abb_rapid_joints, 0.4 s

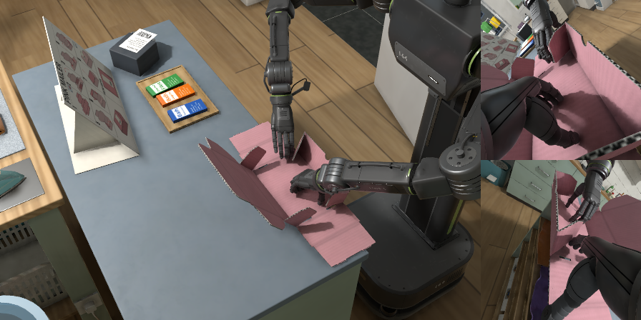R joints 68 60 -95 115 74 -36 -7, 435 -150 874, 0 0 -100, 46 89 0, 81, tips 12 -31 89, 17 109 90, 4 111 90, -11 111 87, -26 106 69. L joints 86 34 -115 94 107 -29 -36, 489 50 875, 1 0 -100, -16 99 -1, 56, tips 12 -5 105, 18 -73 105, 3 -74 105, -10 -74 102, -23 -75 91. Torso joints 756. Base. Camera 1077 806 2089, -30 -59 -75, -87 50 -5
T_ROB_R: MoveAbsJ [67.6,60.1,-94.8,114.6,73.7,-36.4,-7.4], vmax, fine, tool0;
T_ROB_R: g_MoveTo 80.6;
T_ROB_R: Set_thumb [12.5,-31.3,88.7];
T_ROB_R: Set_index [16.9,109.3,90.2];
T_ROB_R: Set_middle [4.2,111.0,90.5];
T_ROB_R: Set_ring [-10.7,110.9,87.3];
T_ROB_R: Set_little [-25.9,105.5,69.4];
T_ROB_L: MoveAbsJ [86.2,34.4,-115.3,94.1,107.5,-29.0,-35.8], vmax, fine, tool0;
T_ROB_L: g_MoveTo 55.8;
T_ROB_L: Set_thumb [12.4,-5.2,104.5];
T_ROB_L: Set_index [17.6,-72.9,105.0];
T_ROB_L: Set_middle [3.4,-74.3,105.1];
T_ROB_L: Set_ring [-10.2,-74.0,102.1];
T_ROB_L: Set_little [-23.3,-74.9,91.3];
Set_torso [755.6];
Set_base [0.0,0.0,0.0];

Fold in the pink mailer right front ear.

T_ROB_R: MoveAbsJ [68.0,54.8,-95.1,108.2,89.5,-38.8,-31.8], vmax, fine, tool0;
T_ROB_R: Set_thumb [12.8,-31.0,89.0];
T_ROB_R: Set_index [18.1,110.8,89.4];
T_ROB_R: Set_middle [4.0,110.7,90.5];
T_ROB_R: Set_ring [-10.7,110.9,87.2];
T_ROB_R: Set_little [-25.7,105.5,69.4];
T_ROB_L: MoveAbsJ [85.1,33.9,-115.2,92.9,107.9,-29.3,-37.1], vmax, fine, tool0;
T_ROB_L: g_MoveTo 40.8;
T_ROB_L: Set_thumb [9.2,-10.6,104.5];
T_ROB_L: Set_middle [3.5,-75.3,107.1];
T_ROB_L: Set_ring [-10.2,-73.8,102.1];
T_ROB_L: Set_little [-23.3,-74.8,91.5];
Set_base [0.0,-0.1,0.0];
